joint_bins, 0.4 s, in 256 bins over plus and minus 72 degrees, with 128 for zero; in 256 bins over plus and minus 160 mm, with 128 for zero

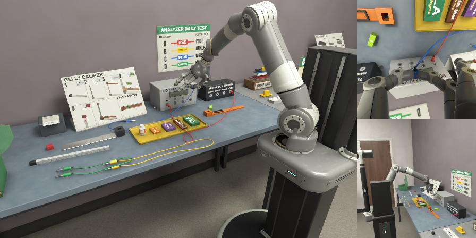R joints 66 27 -32 96 28 48 -128, 104 -674 166, 18 -44 -88, 98 -1 21, 6, tips 0 -18 159, 30 101 174, 0 11 160, -30 94 176. Torso joints 665. Base. Camera 809 471 604, -42 -79 -43, -88 47 -1

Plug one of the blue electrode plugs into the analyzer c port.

129 128 128 127 128 129 127 0 128 128 128 128 128 128 128 128 128 128 128 128 128 128 128 128
